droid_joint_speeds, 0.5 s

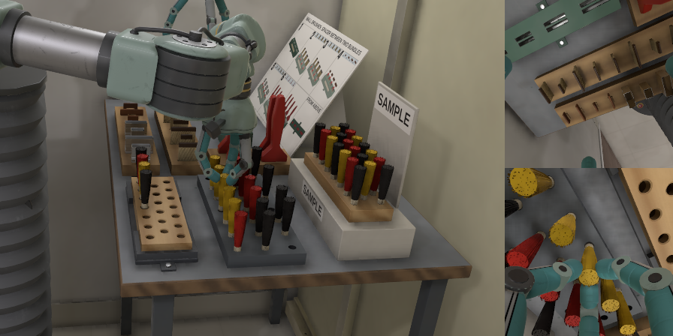R joints 83 30 -89 96 -130 107 97, 515 -132 93, 0 0 -100, -42 91 0, 14, tips 0 -15 145, 13 8 145, -12 7 145. L joints 106 39 -99 80 -116 115 -88, 566 268 248, 0 0 -100, 0 -100 0, 142, tips 0 82 147, 71 -41 147, -71 -41 147. Torso joints 318. Base. Camera 188 -1100 557, 33 85 -40, 94 -32 10

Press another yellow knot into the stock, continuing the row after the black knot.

[0.16, 0.16, 0.07, 0.46, 0.07, 0.20, 0.19, 1.00, 0.000, -0.002, 0.001, 0.003, 0.001, 0.004, -0.003, 0.003, 0.006, 0.00, 0.00, 0.00, 0.00, 0.00, 0.00, 0.00, 0.00, 0.000, 0.000, 0.000, 0.000, 0.000, 0.000, 0.000, 0.000, 0.000, 0.000, 0.000, 0.000, 0.000]
